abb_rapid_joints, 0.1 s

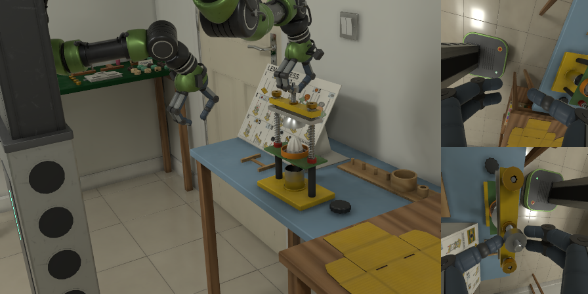R joints -35 41 50 -10 -67 -155, 597 137 311, -25 -5 -97, -94 -20 26, 28, tips 0 -24 128, 12 21 130, -12 22 131. L joints -27 -34 130 -24 -64 -141, 303 156 282, 0 0 -100, 99 13 0, 34, tips 0 27 130, 12 -25 131, -12 -25 131. Torso joints 837. Base. Camera -228 -1056 732, 41 83 -37, 88 -47 -7
T_ROB_R: MoveAbsJ [-35.1,40.9,49.6,-10.4,-67.4,-155.0], vmax, fine, tool0;
T_ROB_R: g_MoveTo 27.9;
T_ROB_R: Set_thumb [0.0,-23.6,128.4];
T_ROB_R: Set_index [11.5,21.1,130.2];
T_ROB_R: Set_middle [-11.5,21.6,130.6];
T_ROB_L: MoveAbsJ [-26.8,-33.6,129.9,-24.1,-63.6,-141.4], vmax, fine, tool0;
T_ROB_L: g_MoveTo 34.3;
T_ROB_L: Set_thumb [0.0,26.5,129.6];
T_ROB_L: Set_index [11.5,-24.7,130.7];
T_ROB_L: Set_middle [-11.5,-25.0,130.5];
Set_torso [837.3];
Set_base [0.0,0.0,0.0];

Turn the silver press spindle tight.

T_ROB_R: MoveAbsJ [-34.7,40.4,50.4,-5.1,-65.8,-167.7], vmax, fine, tool0;
T_ROB_R: g_MoveTo 27.7;
T_ROB_R: Set_thumb [0.0,-23.7,128.3];
T_ROB_R: Set_index [11.5,20.1,129.9];
T_ROB_R: Set_middle [-11.5,20.9,130.3];
T_ROB_L: g_MoveTo 34.1;
T_ROB_L: Set_thumb [0.0,26.5,129.7];
T_ROB_L: Set_index [11.5,-24.6,130.1];
T_ROB_L: Set_middle [-11.5,-24.8,130.5];
Set_base [-0.1,-0.1,0.0];
